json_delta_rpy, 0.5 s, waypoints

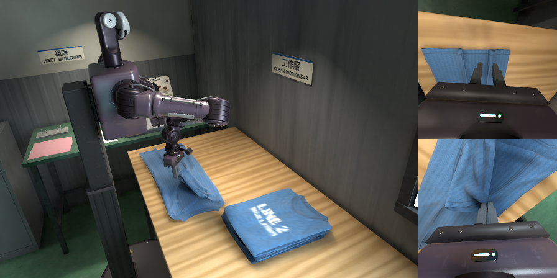R 227 -90 95, 0 -1 -100, -71 -71 0, 3. L 291 368 112, 17 0 -98, 98 1 17, 22. Base. Camera -27 -1240 842, 31 84 -44, 92 -38 -6

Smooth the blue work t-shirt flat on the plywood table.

{"right": {"position": {"x": 27.1, "y": -12.8, "z": 20.9}, "rotation": {"roll": 0.4, "pitch": 0.3, "yaw": 0.0}, "grip": 0.00}, "base": {"forward": -0.2, "left": 0.0, "turn_left": 0.0}}
